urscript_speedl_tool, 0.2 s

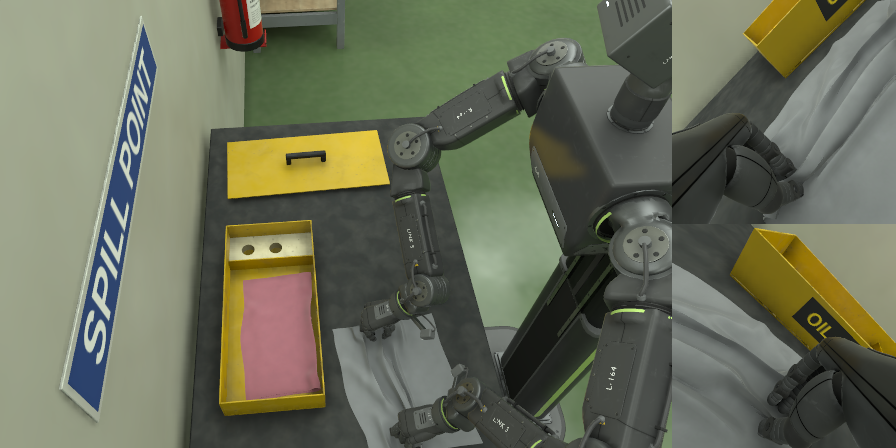R 91 1139 537, -4 100 0, -100 -4 -8, 12, tips 12 15 105, 17 39 104, 3 40 105, -11 38 102, -24 40 92. L 157 1139 333, -1 100 0, 100 1 8, 7, tips 13 -27 104, 17 -39 104, 3 -54 104, -11 -41 103, -24 -43 91. Base. Camera 1152, 0 80 60, 100 -1 0

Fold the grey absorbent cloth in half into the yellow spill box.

speedl(in_tool([0.001, 0.005, -0.005, 0.00, 0.00, 0.00]), a=5) # right
rq_move(255) # right
set_thumb([0.004, 0.062, -0.014]) # right
set_index([0.000, -0.034, -0.010]) # right
set_middle([-0.004, -0.021, -0.004]) # right
set_ring([0.000, 0.000, 0.000]) # right
set_little([0.000, 0.000, 0.000]) # right
speedl(in_tool([0.000, 0.000, 0.000, 0.00, 0.00, 0.00]), a=5) # left
rq_move(255) # left
set_thumb([0.000, 0.000, 0.000]) # left
set_index([0.000, 0.000, 0.000]) # left
set_middle([0.000, 0.000, 0.000]) # left
set_ring([0.000, 0.000, 0.000]) # left
set_little([0.000, 0.000, 0.000]) # left
set_base([0.000, 0.000, 0.00])
